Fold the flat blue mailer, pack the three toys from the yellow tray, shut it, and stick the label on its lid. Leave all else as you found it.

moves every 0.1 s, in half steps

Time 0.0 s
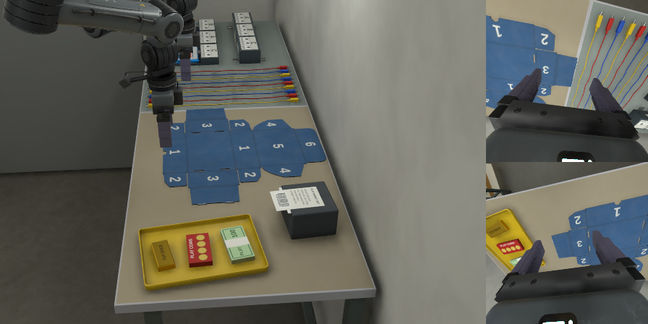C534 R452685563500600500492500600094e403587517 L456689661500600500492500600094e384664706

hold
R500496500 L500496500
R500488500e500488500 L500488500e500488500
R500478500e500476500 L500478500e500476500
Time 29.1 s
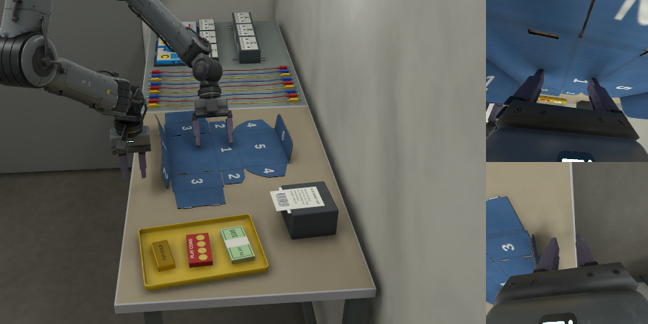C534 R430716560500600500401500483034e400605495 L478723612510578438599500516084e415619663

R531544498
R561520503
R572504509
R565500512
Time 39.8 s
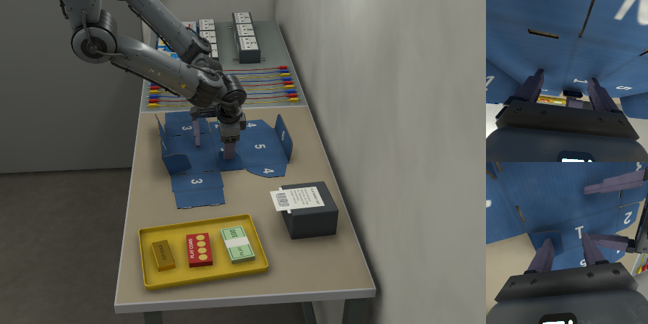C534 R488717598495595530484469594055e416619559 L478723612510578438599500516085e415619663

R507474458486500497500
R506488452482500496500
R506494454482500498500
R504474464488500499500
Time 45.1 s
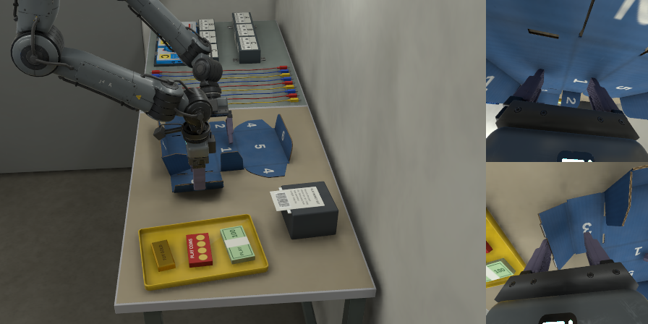C534 R470714559499600508483492598063e392618539 L478723612510578438599500515085e415619663

R491488533503500497477
R497496514508502481500
R504504491514504462500
R505506478516504454500
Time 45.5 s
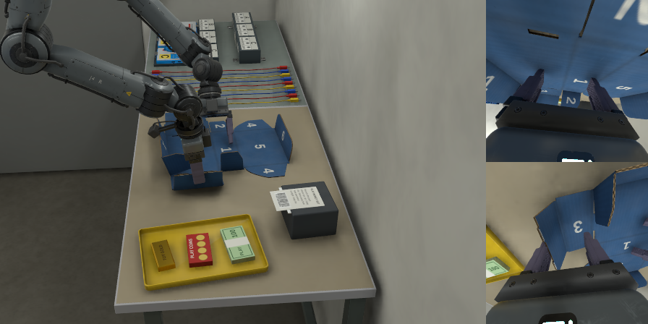C534 R470713562513598513483489598063e385616539 L478723612510578438599500515085e415619663

R507504479515506456500
R505502487510504471460
R498500498502500488460
hold
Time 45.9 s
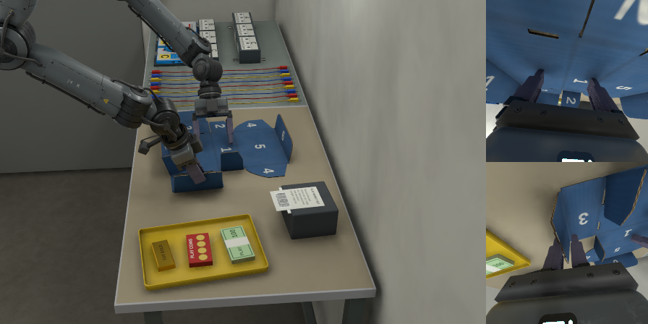C534 R471714559535592519483486598012e378613537 L478723612510578438599500515085e415619663

hold
hold
hold
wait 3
R497486505500500500500
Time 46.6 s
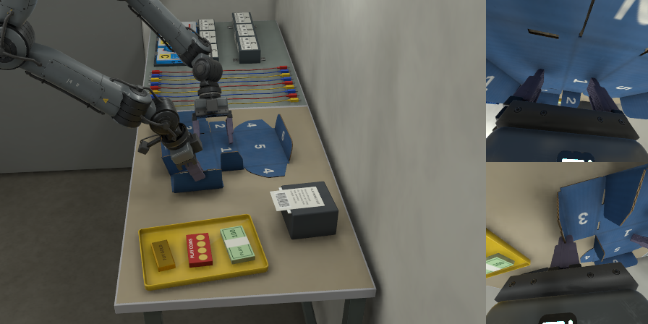C534 R471714559535592519483487598002e378613537 L478723612510578438599500515085e415619663

R496470509498500500500
R494462517494500499500
R493460523492500498500
R491458531492498498500
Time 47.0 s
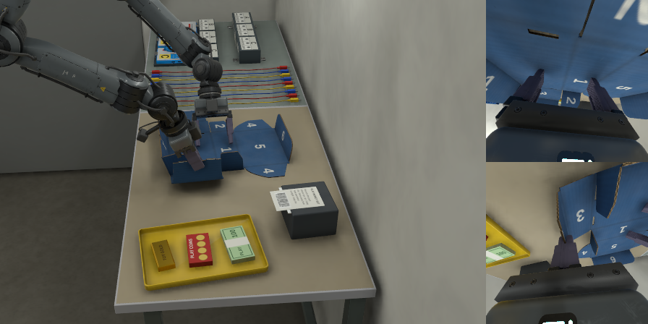C534 R471706561536592513483493598002e374611537 L478723612510578438599500515085e415619663

R492460537490498498500
R490464545488500498500
R490470549486500497500
R489480551484498497500
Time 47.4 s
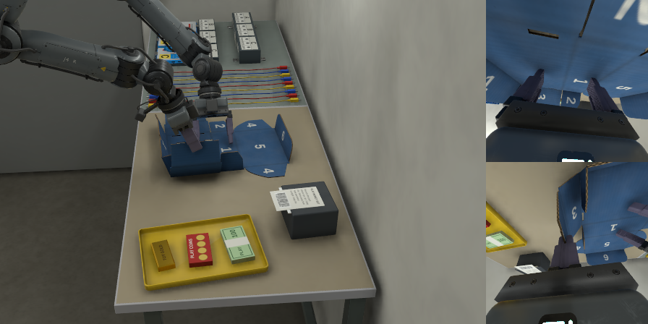C534 R469698570538593502483504598002e373611538 L478723612510578438599500515085e415619663

R490488545486498497538
R498500508504500501500
R507514465524500503500 L490516500
R509522447534498505500 L494504501
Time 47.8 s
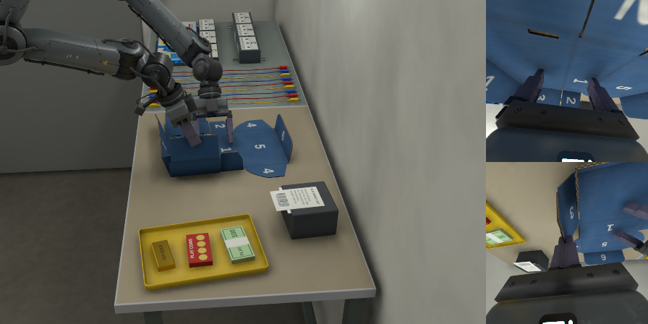C534 R469697572538593500484507598002e373611538 L478723612510578438599500515085e415619663

R507522457533498507500 L497486503504500501460
R502520464529500506500 L495458525512500502460e445506501
R502520470528500504500 L492434549520498502460e419506505
R501496476522500505500 L473430562524498503500e412504512
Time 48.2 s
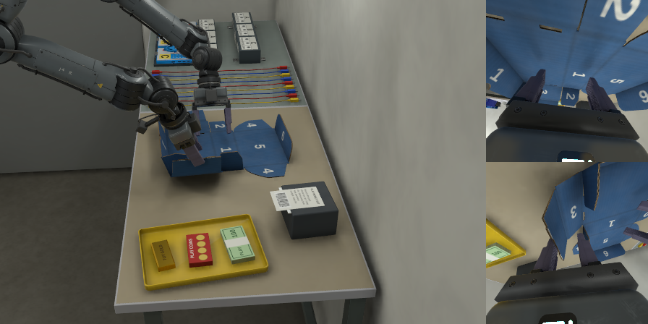C534 R471702562534591524483481597040e373611538 L477715618509583445599500516072e403620663

R502454480 L449430565525500505462e405498515
R503446513500498500530 L424442562527500506500
R502470570490498498500 L401460551528500504500
R501490611486500497500 L389476544528500504500
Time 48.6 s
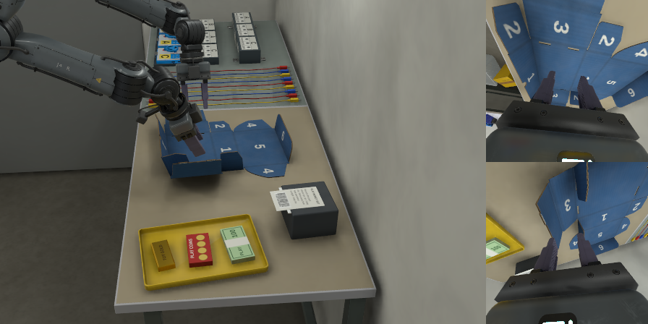C534 R471693566533591525483479596040e371610539 L462702630506593463599500516040e381619668

R499496620484500497500 L383482541529500506500
R498516606482500496500 L382492526529500506500
R494552587484500497500 L383504510528500504500
R494582566484500497500 L384516500528498504500
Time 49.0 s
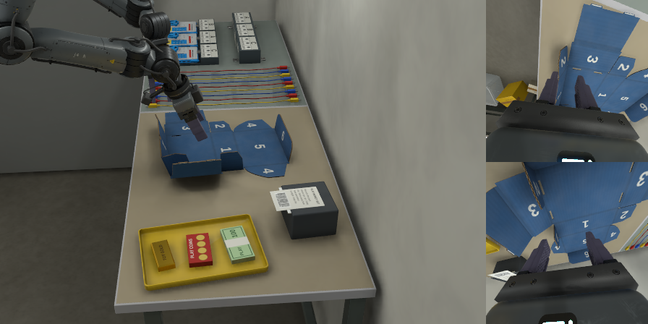C534 R471696588535592516483490598070e378613544 L439700636503598482599500516034e363610685

R496598546484500497500 L387524492528498504500
R496582528488500498500 L411524494522500505500
R498540510 L453514498510500502500
R498510502498500502500
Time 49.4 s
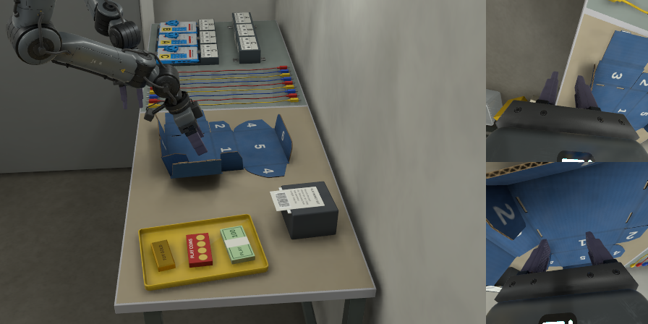C534 R470714597537593507482500598070e387616551 L417704636500600500599500517034e368607699

hold
R500500500
hold
hold
L502500498
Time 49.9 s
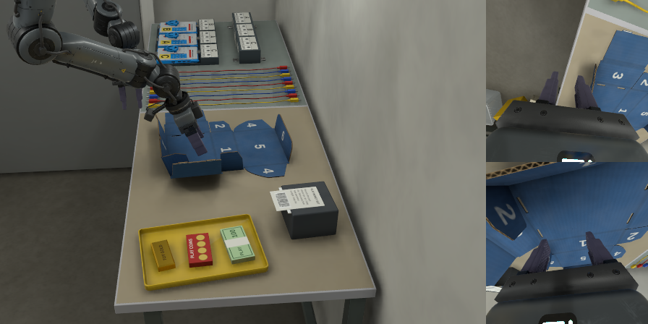C534 R470714597537593506482500598070e387616551 L417704635500600500599500517034e368607699

hold
hold
hold
R500528502500502500500 L497528505
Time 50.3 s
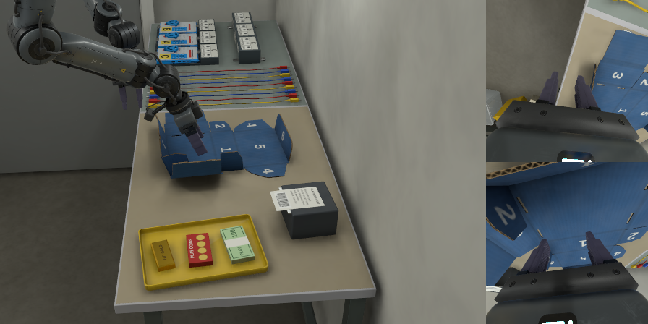C534 R470715597537593506483500598070e387616551 L418705635500600500599500517034e368607699

R499552504 L494554511
R499544504 L494566511e503512474
R498528502 L502564509e508516471
R495522495 L529542510e517516477
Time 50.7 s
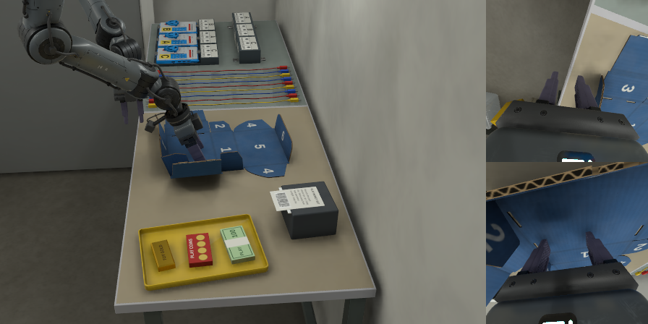C534 R469724597537593506483500599070e392617554 L418719638500600500599500517034e369610694

R495518495 L559518519e522516482
R495514497 L572506519e525516481
L567502512
L558500498
